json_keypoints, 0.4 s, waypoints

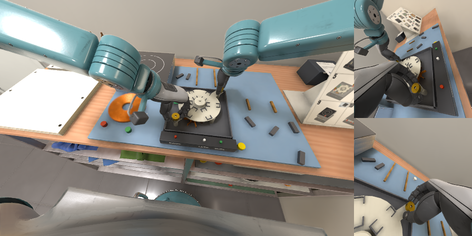R 549 -111 78, 0 -1 -100, 94 -34 0, 29, tips 15 24 125, 24 69 125, 6 69 125. L 392 45 78, 0 1 -100, -58 81 1, 29, tips 15 -25 125, 24 -68 126, 7 -69 125. Base. Camera 169 10 389, 57 7 -82, 13 -99 0
{"right": {"points": [548.6, -109.7, 197.9, 525.6, -102.1, 77.9, 571.9, -119.1, 78.0], "thumb": [15.3, 24.4, 124.6], "index": [23.6, 68.6, 125.0], "middle": [6.2, 68.7, 125.3]}, "left": {"points": [392.1, 44.1, 198.2, 378.0, 64.9, 78.4, 406.5, 25.2, 78.1], "thumb": [14.8, -24.7, 124.6], "index": [23.9, -68.5, 125.7], "middle": [6.5, -68.7, 125.0]}, "base": [0.0, 0.0, 0.000]}

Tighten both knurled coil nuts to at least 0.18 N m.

{"right": {"points": [549.6, -111.0, 197.3, 526.2, -121.1, 77.5, 571.4, -101.9, 77.1], "thumb": [14.7, 23.9, 124.6], "index": [23.6, 68.7, 125.0], "middle": [6.1, 68.9, 125.3]}, "left": {"points": [393.9, 43.1, 198.7, 369.4, 47.2, 78.7, 417.6, 38.4, 78.6], "thumb": [14.9, -24.5, 124.6], "index": [23.9, -68.4, 125.7], "middle": [6.5, -68.8, 125.0]}, "base": [0.0, 0.1, 0.000]}
